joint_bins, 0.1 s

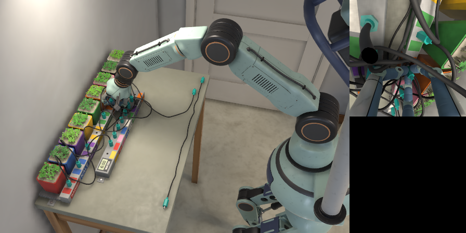R joints 6 43 74 -5 30 13, 684 -92 896, 41 -10 -91, 87 -24 42, 5, tips 0 -6 139, 9 8 144, -11 8 143. Torso joints 250. Base. Camera 214 810 1909, 16 -65 -74, -97 -23 0

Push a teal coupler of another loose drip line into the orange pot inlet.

128 127 128 128 129 128 59 128 128 128 128 128 128 128 128 128 128 128 128 128
